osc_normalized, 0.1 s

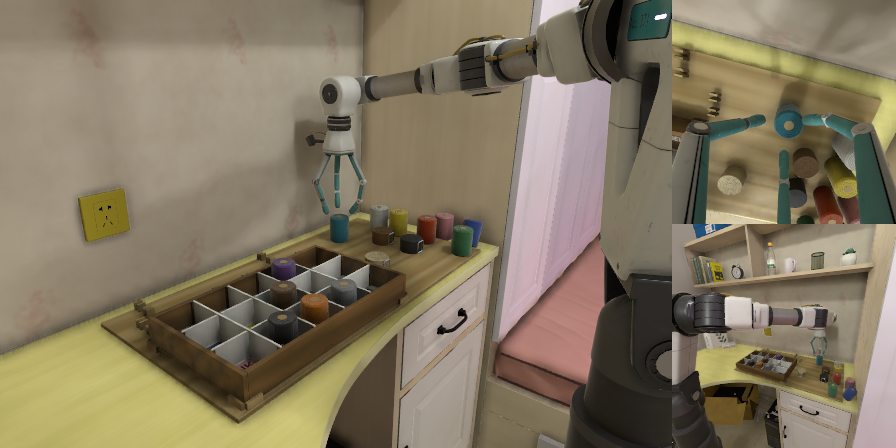R 529 -660 104, 0 1 -100, -64 -77 -1, 60, tips 0 -37 200, 31 18 200, -31 18 200. Base. Camera 199 515 494, 26 -91 -34, -96 -28 0

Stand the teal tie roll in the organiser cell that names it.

[0.000, 0.000, 0.000, 0.000, 0.000, 0.000, 0.31, 0.000, 0.000, 0.000, 0.000, 0.000, 0.000, 0.000, 0.000, 0.000, 0.000, 0.000, 0.000]
